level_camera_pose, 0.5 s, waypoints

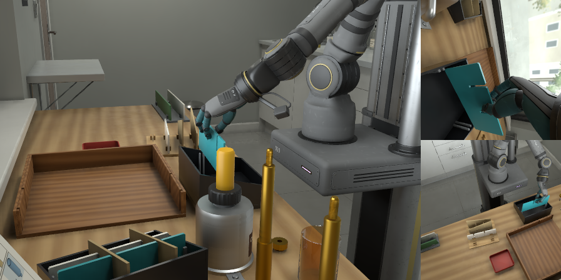R 6 256 890, -20 84 50, -95 -4 -30, 0, tips 13 34 105, 17 45 105, 3 46 105. Base. Camera 401, 0 29 96, 100 -1 0
R501564473480584550405496470000t500500500i500500500m500500500 B500500500

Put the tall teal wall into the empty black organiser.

R501567473482587545405495470000t502512496i500493498m500497499
